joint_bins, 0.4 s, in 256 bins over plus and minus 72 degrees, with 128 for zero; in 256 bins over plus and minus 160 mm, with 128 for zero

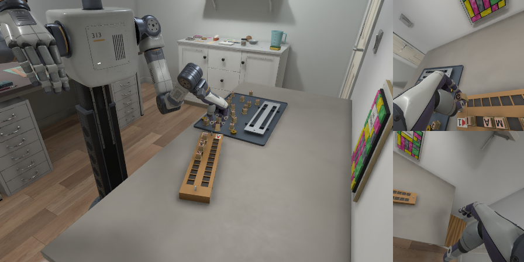R joints 99 74 -63 120 -97 93 -137, 469 -328 1262, 0 0 -100, 100 0 0, 96, tips 15 -12 123, 21 106 124, 4 106 125, -13 107 122, -28 104 102. L joints 23 -3 -18 110 -35 -116 53, 525 190 971, 0 0 -100, -58 -82 0, 5, tips 15 -33 124, 15 -60 126, 7 -45 63, -10 -43 56, -22 -41 51. Torso joints 771. Base. Camera 1046 -487 1434, -59 63 -50, 73 69 1

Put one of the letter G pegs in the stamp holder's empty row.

128 128 128 128 128 128 128 255 128 128 128 128 128 128 128 128 128 128 128 128 128 128 128 151 131 102 100 155 132 149 0 128 128 128 128 128 128 128 128 128 128 128 128 128 128 128 127 128 128 128
